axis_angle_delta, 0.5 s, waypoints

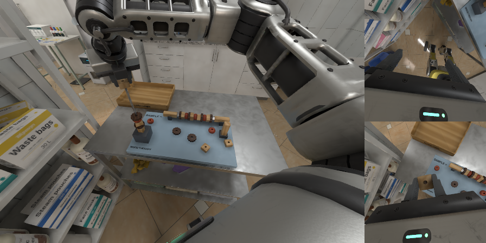R 541 -23 343, 53 3 -85, 6 -100 0, 33. L 299 271 421, 0 0 -100, 0 -100 0, 110. Head -26 47. Camera 112 -35 546, 62 -30 -73, -44 -90 0

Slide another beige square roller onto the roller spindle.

right position: 0.1 -0.1 -8.9; gripper: 2.2
left position: 0.0 0.0 0.0
